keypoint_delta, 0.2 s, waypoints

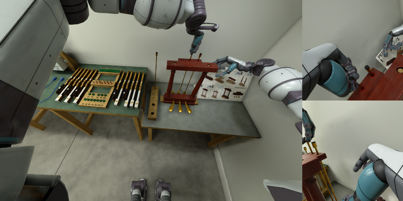R 479 471 629, -79 61 -3, -25 -28 93, 47, tips 22 12 153, 21 104 154, 9 54 93. L 267 328 637, 6 99 8, -51 10 -85, 0, tips 22 -47 153, 34 -69 155, 9 -67 154. Base. Camera 788, 0 81 59, 100 0 0

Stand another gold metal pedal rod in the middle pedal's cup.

R500500500501501496499499504t500500500i500501500m500500500 L502501502500500501495501493t500490497i499506498m500505498
